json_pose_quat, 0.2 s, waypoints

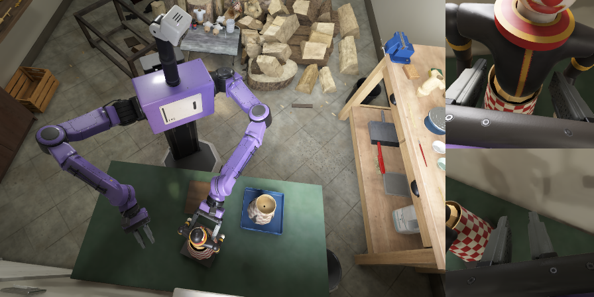R 614 -328 279, 85 8 -53, 10 -100 0, 26. L 666 -123 262, 55 -65 -53, -76 -65 -1, 85. Base. Camera 802 -124 1277, -39 20 -90, 41 91 3
{"right": {"position": [0.614, -0.328, 0.279], "rotation": [0.024, -0.873, -0.044, -0.486], "gripper": 0.026}, "left": {"position": [0.666, -0.123, 0.262], "rotation": [0.201, 0.792, -0.369, 0.443], "gripper": 0.085}, "base": [0.000, 0.000, 0.000]}

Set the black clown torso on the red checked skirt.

{"right": {"position": [0.614, -0.328, 0.278]}, "left": {"position": [0.638, -0.091, 0.289], "rotation": [0.202, 0.793, -0.369, 0.441]}}
